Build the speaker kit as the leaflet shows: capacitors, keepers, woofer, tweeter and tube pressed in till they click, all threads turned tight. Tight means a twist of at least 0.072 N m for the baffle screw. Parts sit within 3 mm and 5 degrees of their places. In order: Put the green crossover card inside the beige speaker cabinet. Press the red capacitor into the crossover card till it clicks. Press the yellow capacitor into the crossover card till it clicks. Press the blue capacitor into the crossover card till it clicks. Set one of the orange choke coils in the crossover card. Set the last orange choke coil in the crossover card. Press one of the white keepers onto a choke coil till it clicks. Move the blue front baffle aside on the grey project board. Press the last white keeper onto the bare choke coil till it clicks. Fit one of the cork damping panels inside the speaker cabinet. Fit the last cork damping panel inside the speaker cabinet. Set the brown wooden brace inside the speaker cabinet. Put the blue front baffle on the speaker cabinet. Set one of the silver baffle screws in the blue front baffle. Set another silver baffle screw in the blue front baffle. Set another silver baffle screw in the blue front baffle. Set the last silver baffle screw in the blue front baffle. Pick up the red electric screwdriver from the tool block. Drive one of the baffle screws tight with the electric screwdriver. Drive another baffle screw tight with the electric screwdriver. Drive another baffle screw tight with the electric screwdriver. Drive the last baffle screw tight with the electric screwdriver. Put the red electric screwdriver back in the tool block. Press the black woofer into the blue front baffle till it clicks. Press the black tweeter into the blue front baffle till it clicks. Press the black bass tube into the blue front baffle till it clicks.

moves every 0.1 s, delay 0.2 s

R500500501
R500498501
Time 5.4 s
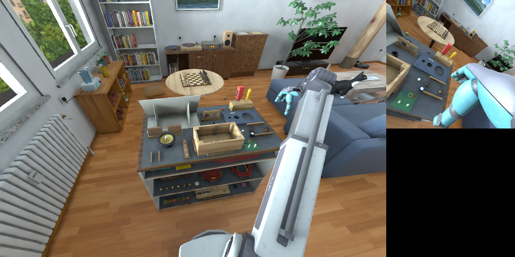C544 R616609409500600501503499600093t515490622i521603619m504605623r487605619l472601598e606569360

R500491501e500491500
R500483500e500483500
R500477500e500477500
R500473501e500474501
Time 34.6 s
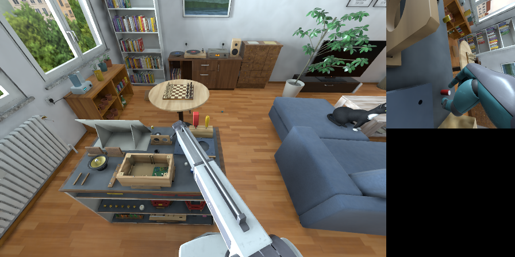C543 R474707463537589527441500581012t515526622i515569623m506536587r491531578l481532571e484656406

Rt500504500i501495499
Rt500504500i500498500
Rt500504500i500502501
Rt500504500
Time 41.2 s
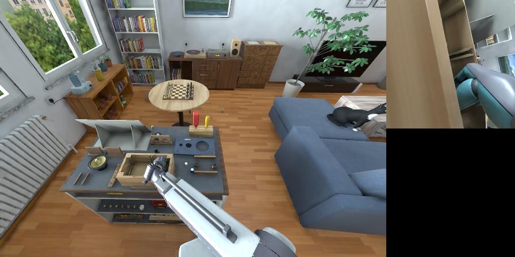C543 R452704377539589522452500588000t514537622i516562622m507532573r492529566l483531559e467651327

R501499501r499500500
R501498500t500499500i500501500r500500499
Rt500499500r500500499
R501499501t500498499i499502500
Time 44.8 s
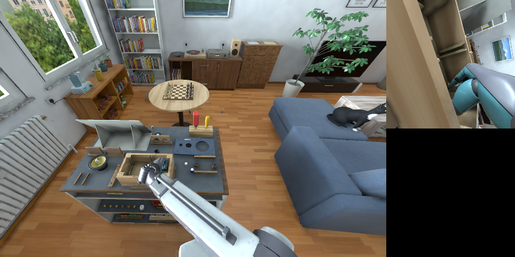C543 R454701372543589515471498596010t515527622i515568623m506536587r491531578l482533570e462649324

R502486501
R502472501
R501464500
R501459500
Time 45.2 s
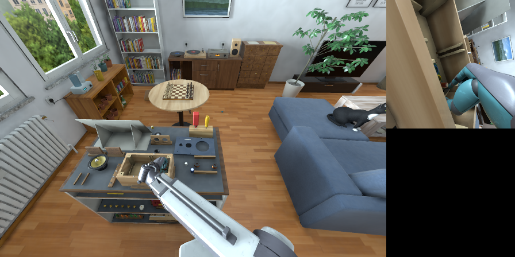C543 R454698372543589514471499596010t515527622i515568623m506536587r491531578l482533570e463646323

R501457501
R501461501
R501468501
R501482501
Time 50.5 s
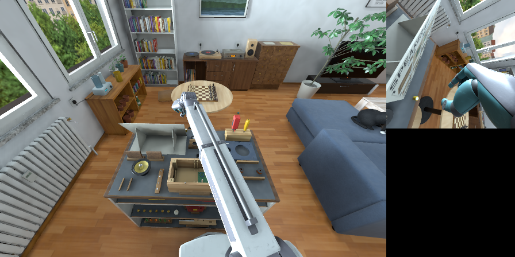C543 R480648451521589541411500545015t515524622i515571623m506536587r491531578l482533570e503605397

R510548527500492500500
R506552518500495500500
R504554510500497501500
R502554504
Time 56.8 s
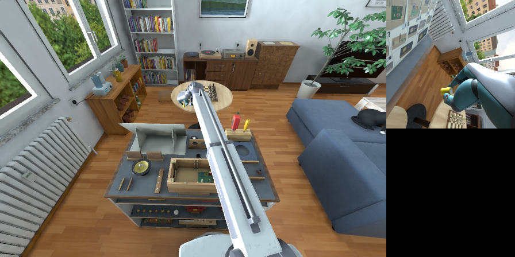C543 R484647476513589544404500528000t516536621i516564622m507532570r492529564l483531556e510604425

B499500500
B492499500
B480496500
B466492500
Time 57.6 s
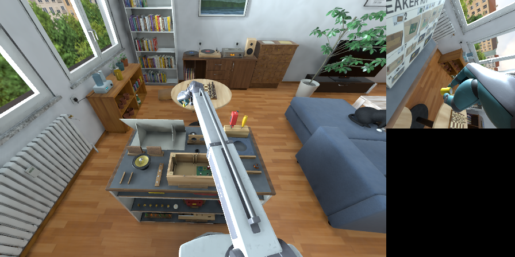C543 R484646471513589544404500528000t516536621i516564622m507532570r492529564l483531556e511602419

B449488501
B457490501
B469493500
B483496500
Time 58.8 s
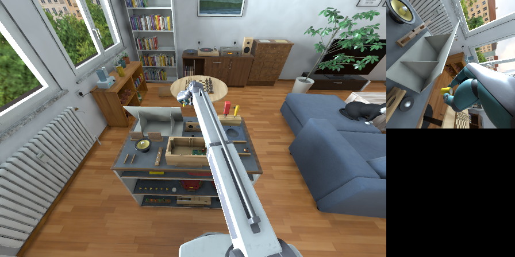C543 R483645479513588545404499528000t516536621i516564622m507532570r492529564l483531556e510603427

R518519458500518501500
R519523458499518500500
R519525459498517500500
R519525458498517500500
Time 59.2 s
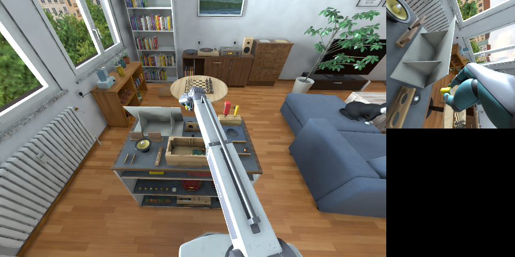C543 R489646465519587545411496546000t516536621i516564622m507532570r492529564l483531556e512605408

R519525458498518500500
R519525459498518500500
R519525459498518500500
R519525459498517500500
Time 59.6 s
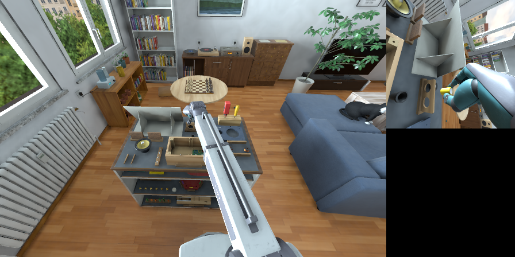C543 R497657447529588537426496567000t516536621i516564622m507532570r492529564l483531556e512614388

R519526460498517500500
R518527463498517499500
R515531469498514499500
R512534475498511500500
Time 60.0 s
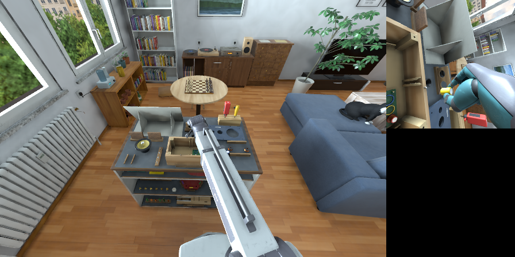C543 R506668429537589527445497584000t516536621i516564622m507532570r492529564l483531556e513622370

R509535482499508500500
R506535489499505500500
R503535494499503500500
R502533498
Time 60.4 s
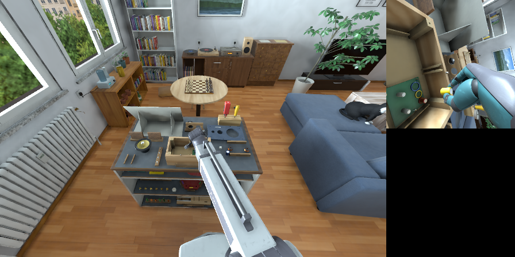C543 R511682417541589519460499592000t516536621i516564622m507532570r492529564l483531556e513633360

R501529500
R501523500
R501513500
hold
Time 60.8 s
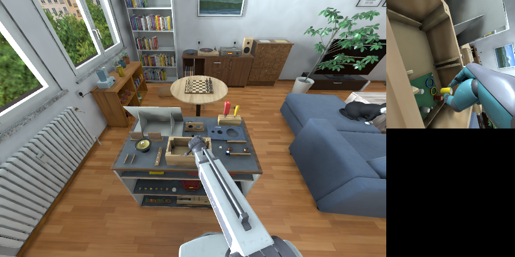C543 R512696415541590517463499593000t516536621i516564622m507532570r492529564l483531556e513645359

hold
R501500501
hold
hold
hold
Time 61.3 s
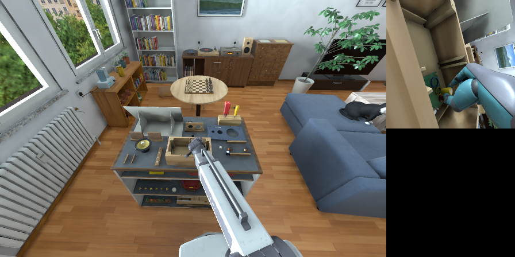C543 R512699415541590517463499593000t516536621i516564622m507532570r492529564l483531556e513647359

hold
R501501501
R501504501
R501506501
R501506502
R501505502
R501505502
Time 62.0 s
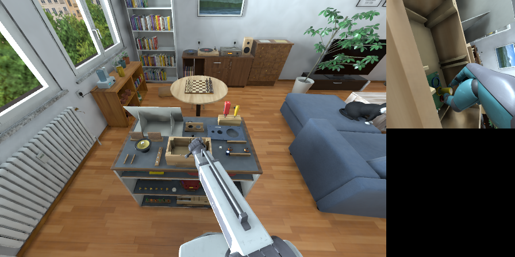C543 R512701415541590517463499593000t516536621i516564622m507532570r492529564l483531556e513649359

R501505501
R501505501
R500505501
R500505500
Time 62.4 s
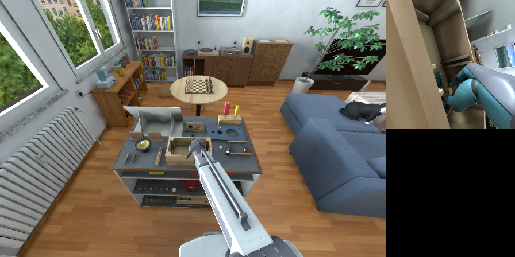C543 R512703416541590517463499593000t516536621i516564622m507532570r492529564l483531556e513651360

R501500501
hold
hold
hold
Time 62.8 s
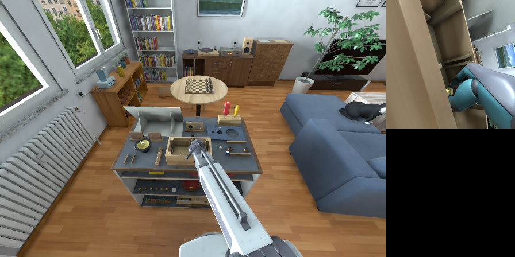C543 R512704416541590517463499593000t515536621i516564622m507532570r492529564l483531556e513651360

hold
hold
R501501500t502514495i502486497l500500502
Rt503522490i504477493m500501501r499500499
R501501500501500500500t504526487i505472490
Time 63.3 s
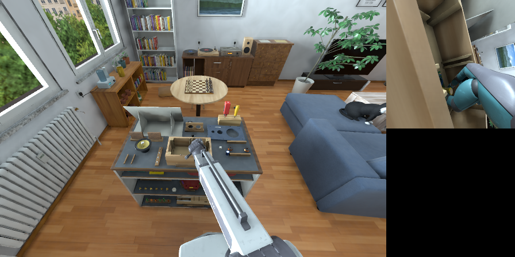C543 R512704416541590517463499593000t515536621i516564622m507532570r492529564l483531556e513651360

R501501500502500501500t504528487i505470489
R501502500m500500499l501500501
R501502500501500501500t504528486
hold
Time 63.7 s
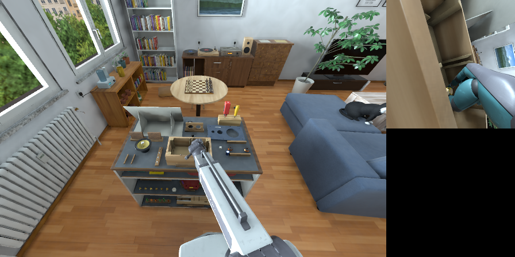C543 R512704416541589519463498593000t515537621i516563622m507533571r492529564l483531557e513651359

R501503500501500500500
R502504500501500500500
R502506500
R501508501
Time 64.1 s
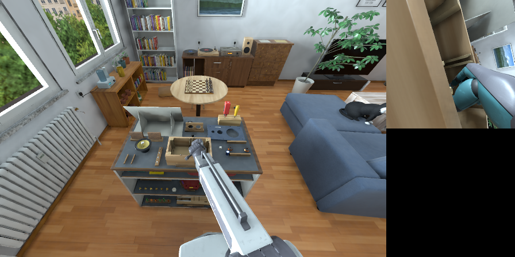C543 R512704416540589520463496593000t514537621i516563622m507533570r492529564l483531557e513652358

R501509501
R502510501t507526487
Rt506527487
R501500501
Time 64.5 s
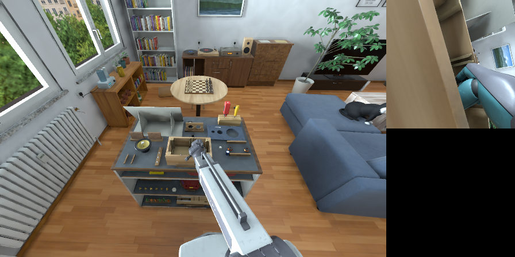C543 R512705416540589521463495593000t513538621i515564622m507533570r492529564l483531557e513653358

hold
R501502502500500500500
hold
R501502501
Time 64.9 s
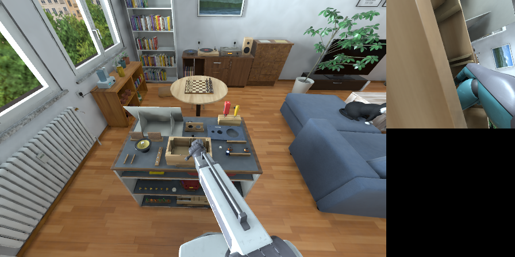C543 R512705416540589521463495593000t513538621i515564622m507533570r492529564l483531557e513652358

hold
Rt503519492i503480495r500500499
R502501501t501504498i501495499r500500499l501500500
R502500501t500499500i500501500r500500499l500500499
Rr499500500l499500500
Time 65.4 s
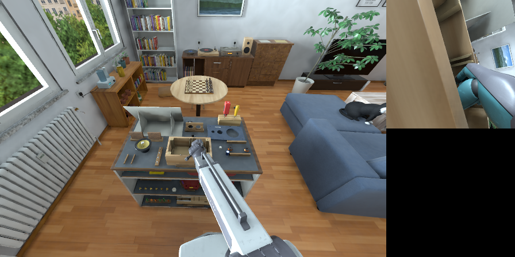C543 R512705416540589521463495593000t513537621i515564622m507533570r492529564l483531556e513653358

R501499501t500499500i500501500r499500500l500500501
Rr500500501
R501499501t500497500i499503500r501500500l501500500
Rt501490500i500508500m500500505r500500503l501499504
Rt501489500m500501506r500501507l500500505
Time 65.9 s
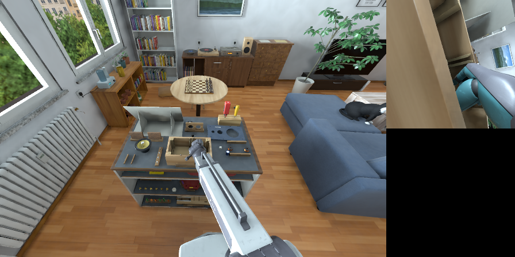C543 R512704416540589521463495593000t513535621i515566623m507533570r492529565l482531557e513652357

Rt501492500i500504500m499502511r500501505l500500506
Ri499500500m500501505r500501503l500500507
Ri500498500m500500507r499502507l500501509
R501494501t501498501i500500499m500501505
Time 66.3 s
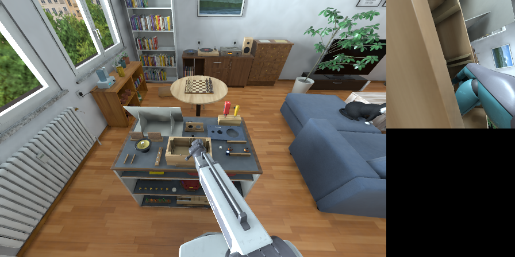C543 R512704416540589521463495593014t514524621i515573623m507534579r492530571l483531562e513652358

R501482501t501497501i500502500r500501503
R501469500m500501503r500500501l500501502
R502457500t500499500m500501502
R505452501499501501500
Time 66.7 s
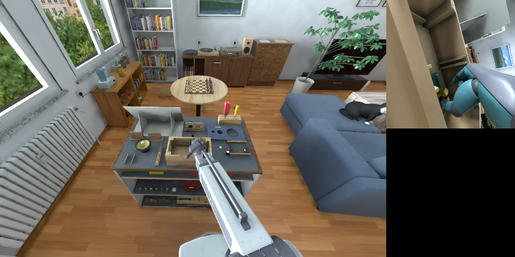C543 R512699416540589521463495593017t515522622i515573623m507535584r491531578l482532569e513649357

R511451501499504503500
R521462500499507505500
R533485500499511508500
R542505500499515511500
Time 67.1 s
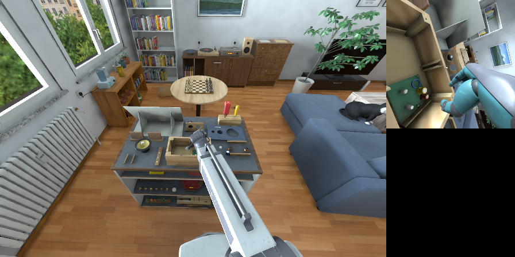C543 R515678415538591519466495594019t515521622i515575623m507536586r491531578l482532570e515633357

R545513500499516512500
R545516499498516511500
R545517499498515511500
R545516499498515511500
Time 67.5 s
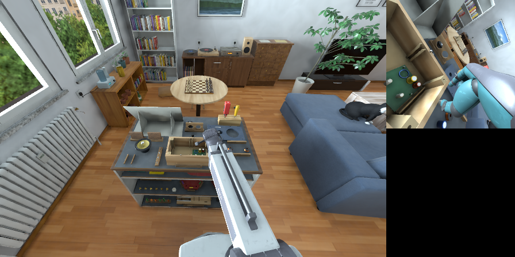C543 R532680415526596510488493599019t515521622i515575623m507536586r491531578l482532570e528630358

R544516499498515511500
R544517499498516511500
R543516499498515510500
R535517499499512508500
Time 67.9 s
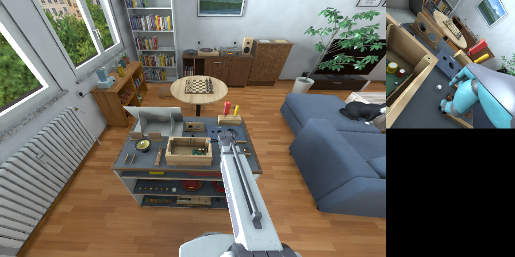C543 R548687414512599503508496600019t515521622i515574623m507536586r491531578l482532570e544635360

R522522500499508505500
R510519500500504502500
R504510500
hold
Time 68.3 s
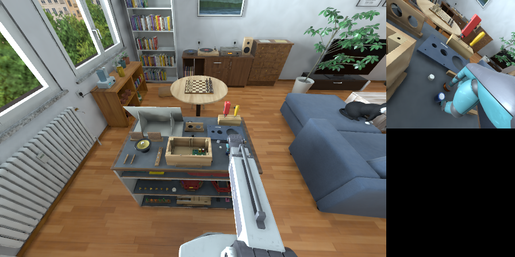C543 R562696414499600500527500596019t515521622i515574623m507536586r491531578l482532570e556640361

hold
R500500501
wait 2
R500500501
hold
R500501501
hold
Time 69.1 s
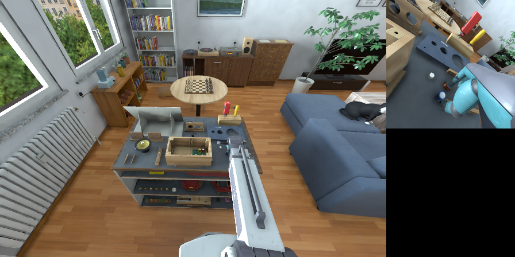C543 R563697414499600501527500596019t515521622i515574623m507536586r491531578l482532570e557643361

R500500501
hold
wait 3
R501510500499500500500
R502518500499501499500
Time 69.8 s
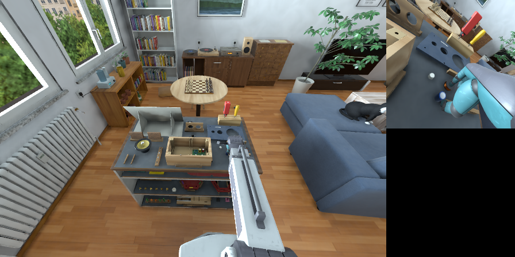C543 R562697414499600501527500596019t515521622i515574623m507536586r491531578l482532570e557643361

R502520500
R501517500
R500510500
hold
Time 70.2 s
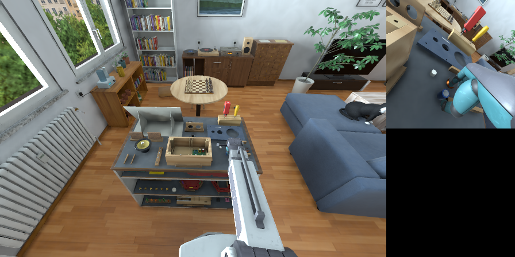C543 R563703414500600500528500596019t515521622i515574623m507536586r491531578l482532570e556647362

hold
hold
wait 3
R500501500t500504500i500492500
R500502499t500506500i500491500
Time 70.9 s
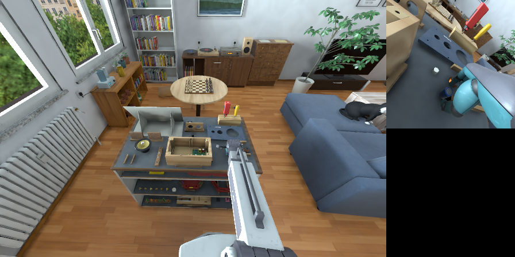C543 R563706414500600500528500596019t515521622i515574623m507536586r491531578l482532570e556649362

Ri500492500
Rt500505500i501494499
Rt500504500i501495499
Rt500505500i500498500
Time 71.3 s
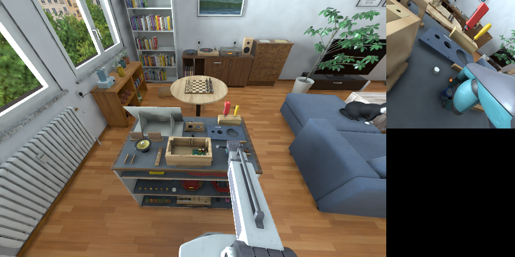C543 R563706413500600500528500596009t515527622i515566623m507536586r491531578l482532570e556650361

Rt500503499i500501500
Rt501508497i501494499m500499498r500499497l501500498
Rt501512495i502486497m500498496r500499496l502499496
Rt501512496i502485497m500498496r500499496
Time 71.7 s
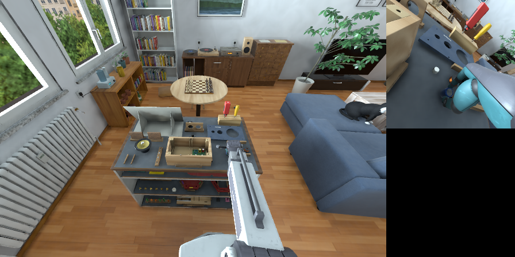C543 R563706413500600500528500596006t515530622i515566623m507536586r491531578l482532570e556650361

Rt501513496i502485496m500498496r500499496l502499496
Rt501514496i502484496m500498496r500499496l501499496
Rm500499496r500499496l501499496
Ri502485496m500499496r500499496l501499496
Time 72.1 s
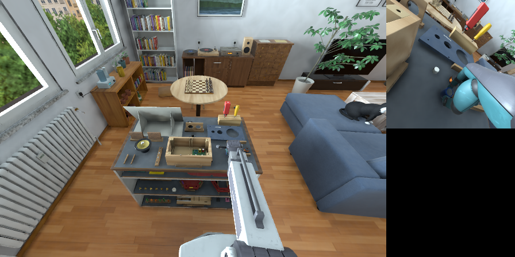C543 R563706413500600500528500596003t515531621i516563622m507533581r492530574l483531565e556650361

Rm500499496r500499496l501500497
Rm500499496r500499496
Rm500499496r500499496l500501499
R501498501
R501488500m500500497r500500496l500501499
